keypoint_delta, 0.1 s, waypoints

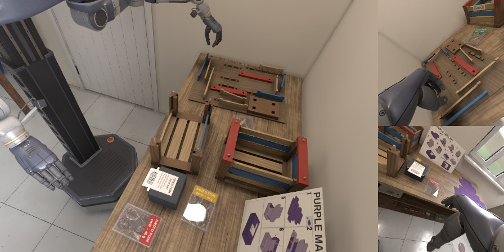R -376 632 307, 0 100 0, 82 0 -57, 96, tips 15 -12 123, 21 106 124, 4 106 125, -13 107 122, -28 104 102. L 164 626 1079, 0 100 -1, -92 0 39, 13, tips 15 -33 124, 21 -61 126, 4 -61 125, -13 -61 122, -28 -63 110. Base. Camera 826, 5 78 62, 100 -6 0

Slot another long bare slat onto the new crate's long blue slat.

R500500500499500500499500500 L510565526499501501506500496t500501500i500500500m500500500r500500499l500500500 B501499501
